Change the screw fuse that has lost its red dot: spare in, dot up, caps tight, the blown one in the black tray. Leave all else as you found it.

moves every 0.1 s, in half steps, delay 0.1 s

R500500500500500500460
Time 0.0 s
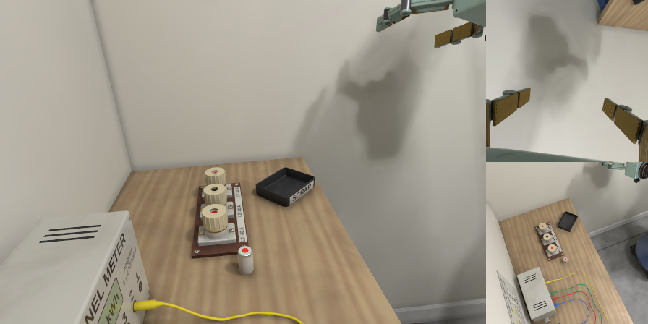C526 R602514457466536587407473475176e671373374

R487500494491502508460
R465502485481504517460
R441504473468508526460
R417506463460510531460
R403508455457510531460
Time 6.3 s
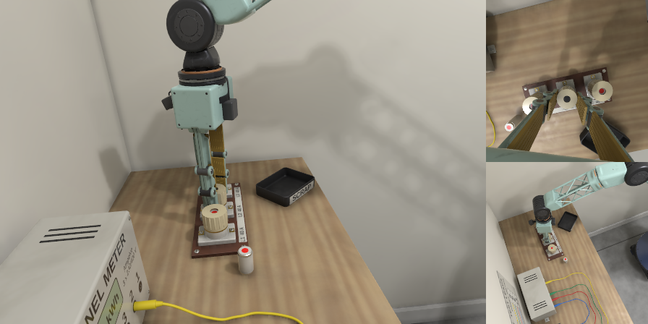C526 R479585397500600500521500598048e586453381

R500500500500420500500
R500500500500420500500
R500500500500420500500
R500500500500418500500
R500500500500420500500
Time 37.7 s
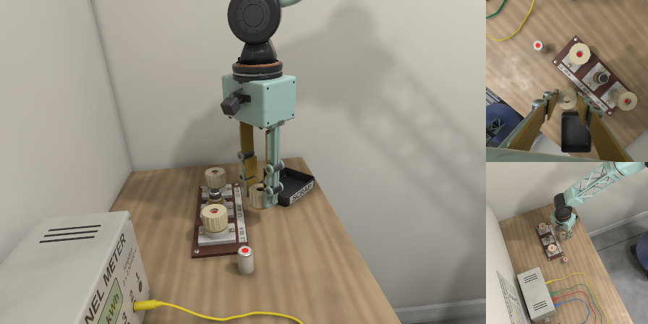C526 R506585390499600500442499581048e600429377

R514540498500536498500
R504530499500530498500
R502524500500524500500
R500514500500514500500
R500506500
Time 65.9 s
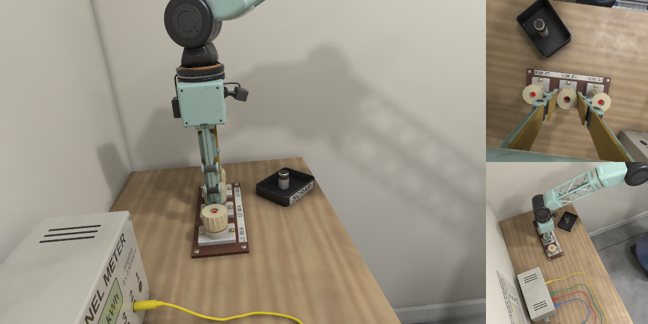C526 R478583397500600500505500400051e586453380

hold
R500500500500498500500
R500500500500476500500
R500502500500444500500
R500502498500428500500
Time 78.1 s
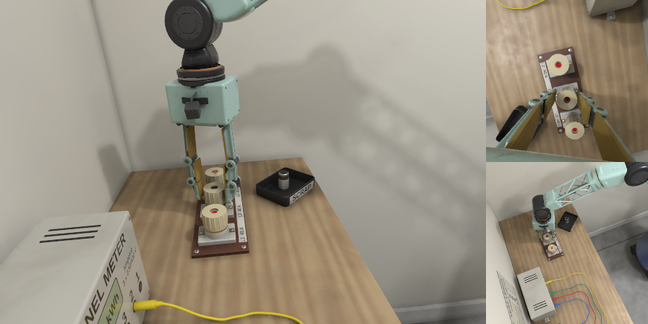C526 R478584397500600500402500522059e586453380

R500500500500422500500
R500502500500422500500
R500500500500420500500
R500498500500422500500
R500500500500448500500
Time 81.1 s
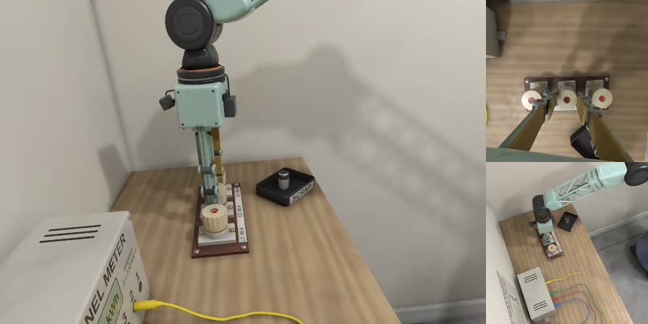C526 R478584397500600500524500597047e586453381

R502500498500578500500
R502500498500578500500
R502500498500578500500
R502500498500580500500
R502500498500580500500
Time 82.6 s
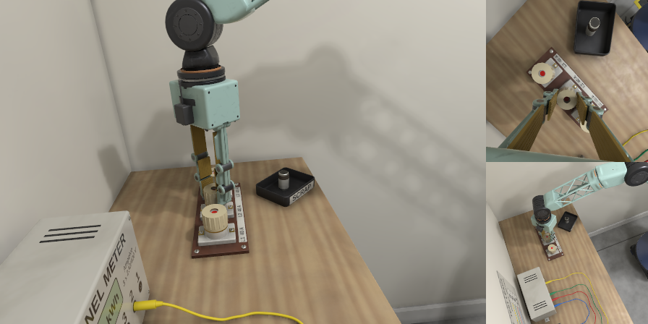C526 R478584397500600500563500423047e586453380

R500500498500578500500
R498500498500578500500
R498500498500556500500
hold
hold
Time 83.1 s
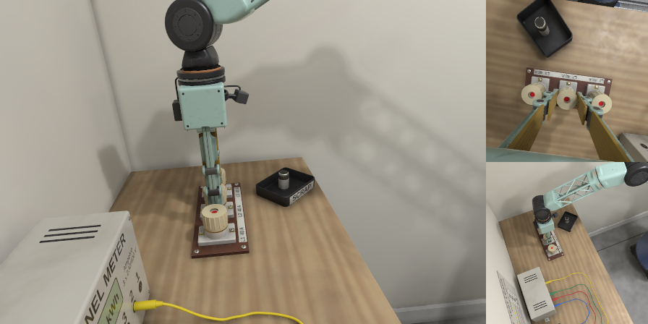C526 R479584397500600500506500400047e586453380

R500500500500500500500
hold
hold
hold
hold
R500500500500500500512
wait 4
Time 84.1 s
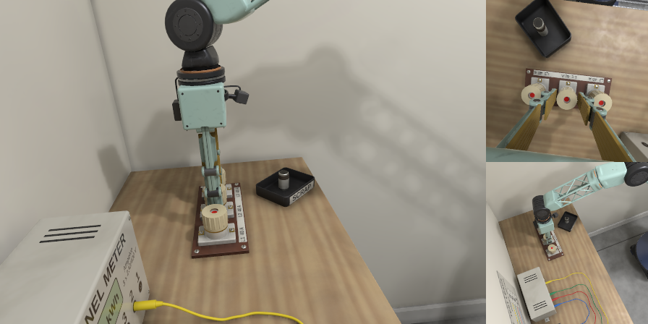C526 R479584397500600500505500400059e586453380

hold
R500500500500482500500
R500500498500452500500
R498500498500430500500
R498500500500422500500
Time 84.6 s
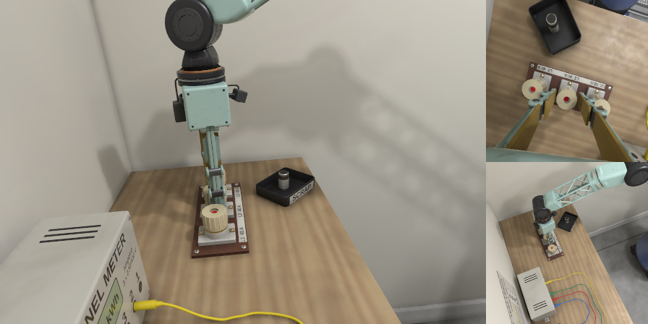C526 R478584397500600500529500404059e586453380

R500500500500422500500
R502500500500420500500
R500500500500420500500
R500500500500420500500
R500500500500420500500
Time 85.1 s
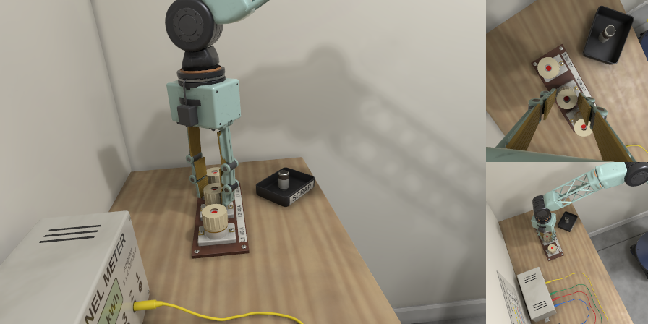C526 R478584397500600500587500451059e586453380

R500500500500420500500
R500500500500420498500
R500500500500420498500
R500500500500420500500
R500500500500420500500
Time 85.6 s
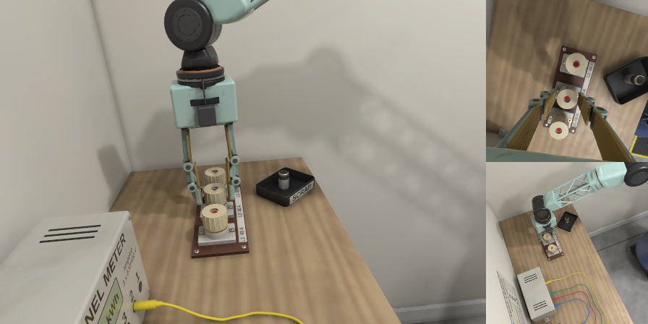C526 R478584397500600500597500526059e586453380

R500500500500420500500
R500500500500420500500
R500500500500420500500
R500500500500420500500
R500502500500420500500
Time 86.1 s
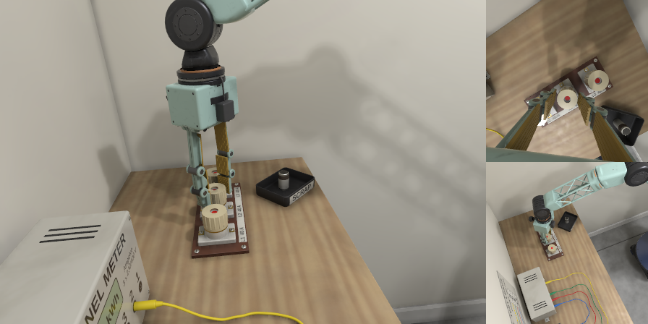C526 R478584397500600500551500586059e586453380

R500500500500420500500
R500498500500420500500
R500500500500420500500
R500500500500420500500
R500500500500420500500
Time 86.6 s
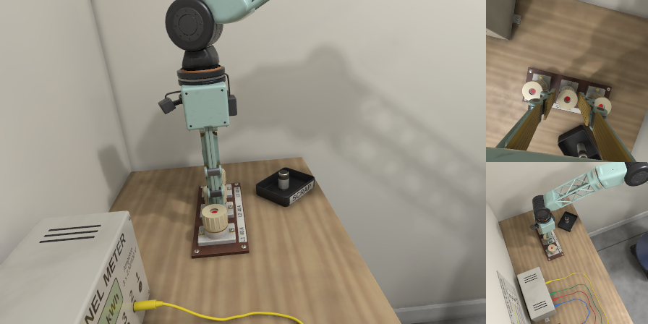C526 R478584397500600500476500597059e586453380

R500500500500420500500
R500500500500420500500
R500500500500420500500
R500500500500420500500
R500500500500420500500
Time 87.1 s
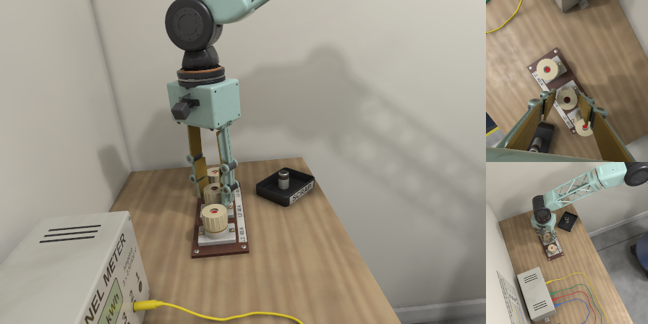C526 R478584397500600500415500552059e586453380

R500502500500420500500
R500500500500432500500
R500500500500464500500
R500500500
hold
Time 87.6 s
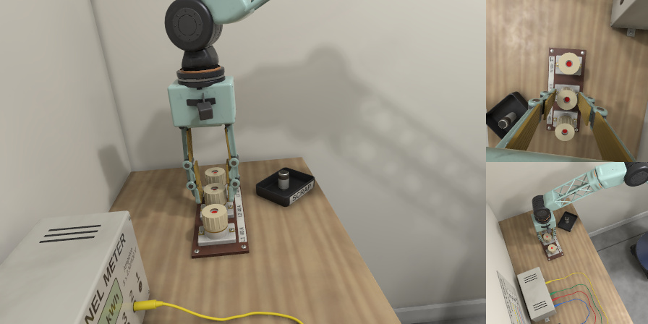C526 R478584397500600500400500500059e586453380

R500500500500502500476
hold
hold
hold
hold
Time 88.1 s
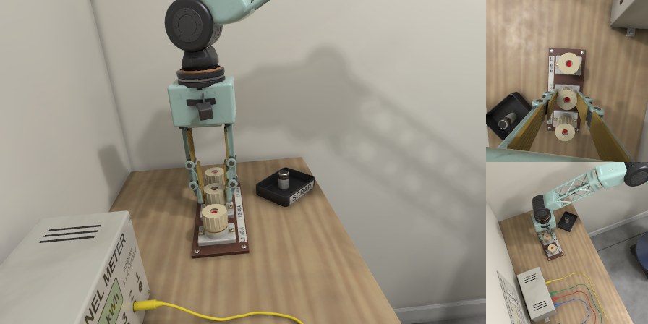C526 R478584397500600500400500501048e586453380

hold
R500500500500512500500
R500500500500544500500
R500500500500570500500
R500500500500578500500
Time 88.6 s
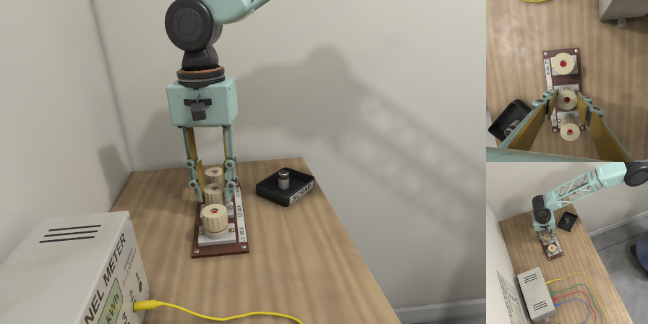C526 R478584397500600500405500530047e586453381

R500500500500578500500
R500500500500578500500
R500500500500578500500
R502500500500580500500
R502500500500580500500
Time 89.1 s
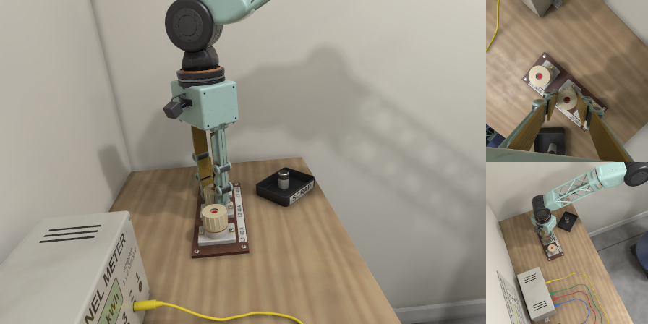C526 R478584397500600500452500587047e586453381

R502500500500578500500
R502500500500578498500
R502500500500578498500
R502500500500580500500
R502500498500580500500
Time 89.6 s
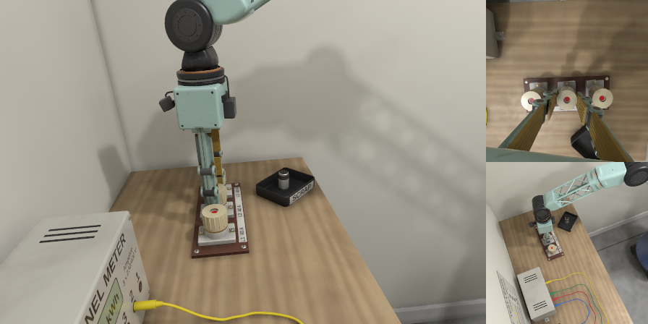C526 R478584397500600500517500598047e586453381

R502500498500578498500
R502500498500578498500
R502500498500578500500
R502500498500578500500
R502500498500578498500
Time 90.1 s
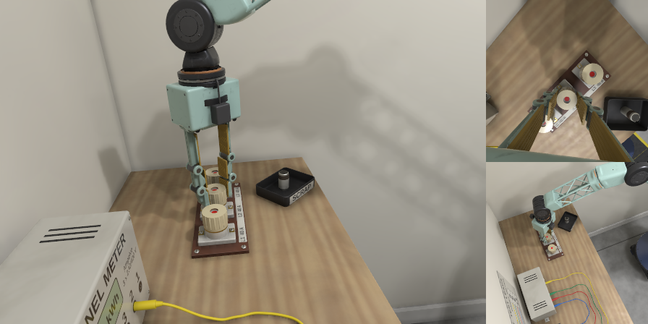C526 R478585397499600501580500559047e586453380

R502500498498580500500
R500500498498580500500
R500500498498578500500
R500500498500578500500
R500500498500578500500
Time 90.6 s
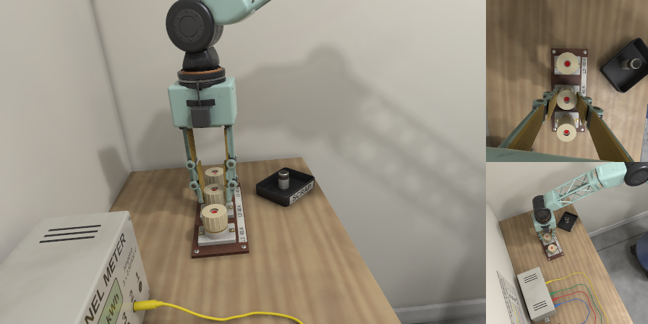C526 R478585397500600500599500487047e586453380

R499500496498578500500
R500500498498580500500
R500500498500580500500
R500500498500578500500
R500500498500572500500
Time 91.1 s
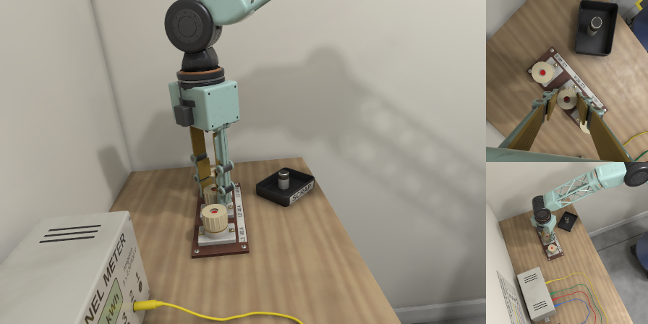C526 R478585397500600500565500424048e585454380

R500500498500558500500
R500500498500540500500
R502500500500526502500
hold
hold
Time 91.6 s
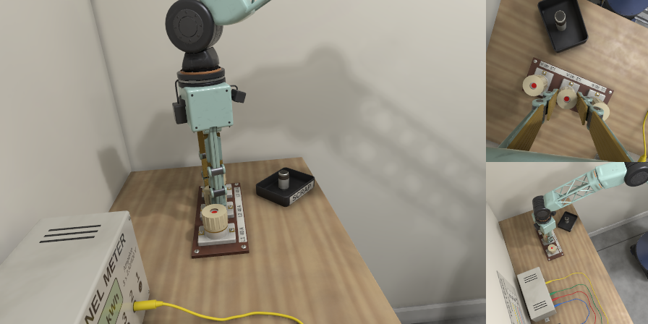C526 R478585397499600501532501405048e586453380

R500500500500500500500
hold
hold
hold
R500500500500500500516
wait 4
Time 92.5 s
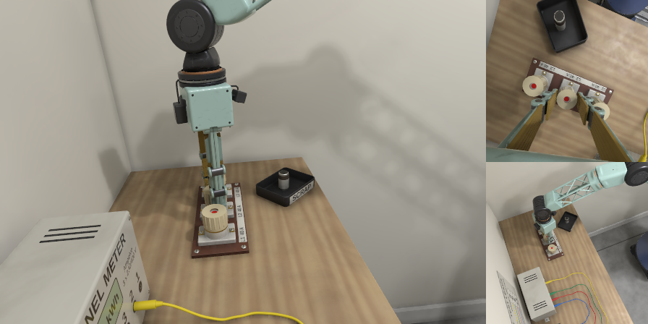C526 R478585397499600500531501405058e586453380

hold
hold
R500494500
R500484500500502498500
R500470500
R500460500500502498516
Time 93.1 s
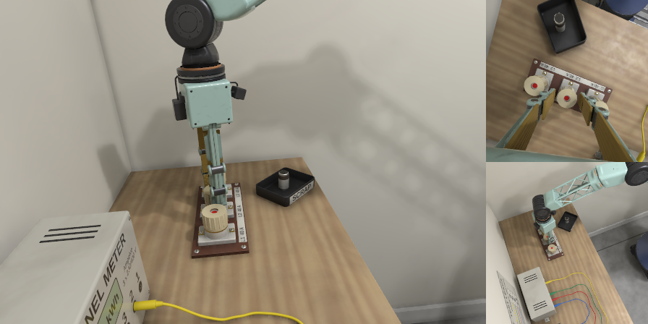C526 R478582397500600500531500405064e586452380

R502454500501500506500
R502456500503500516500
R504452499504500526500
R506448499505500532500
R514442498504500534500
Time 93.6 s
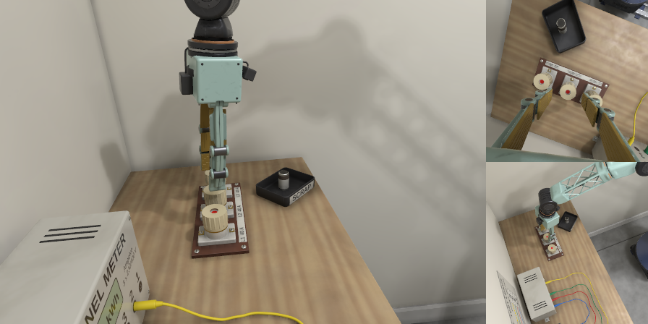C526 R478570397486599503530507405080e594438379

R522440496504500534500
R528446495506500534500
R532452495506500534500
R530460495506500534500
R526470498505500532500
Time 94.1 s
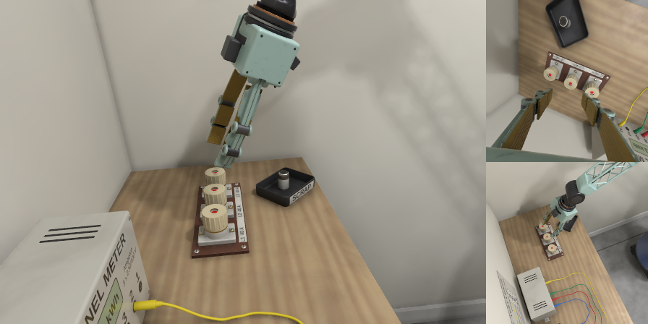C526 R485556396454589507525521405080e614411376

R520480497505500528500
R516488497504500524500
R510494496502500514500
hold
R498500500500500500500
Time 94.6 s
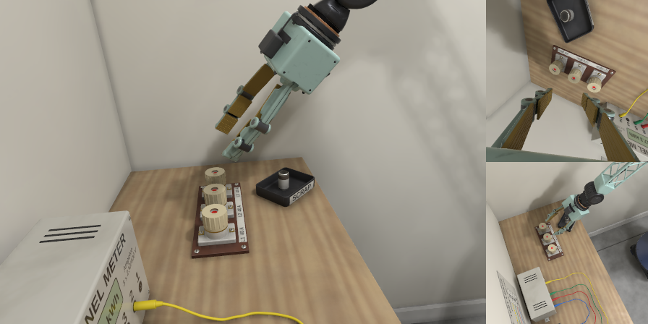C526 R490552395436576510520529406080e624402375

hold
R500500500
hold
hold
hold
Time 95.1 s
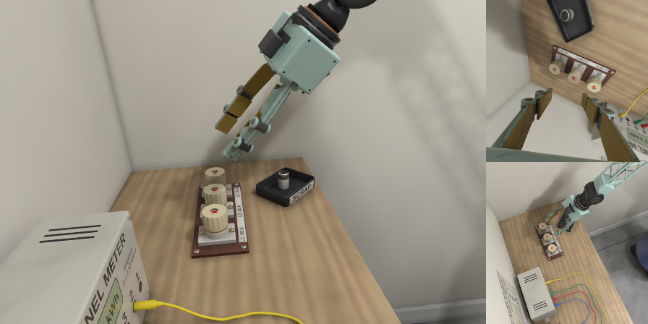C526 R490552395436576510520529406080e624401374

hold
hold
hold
hold
hold
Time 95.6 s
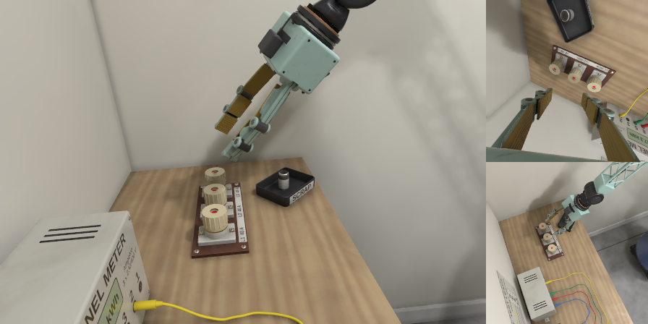C526 R490552395436576510520529406080e624402375

hold
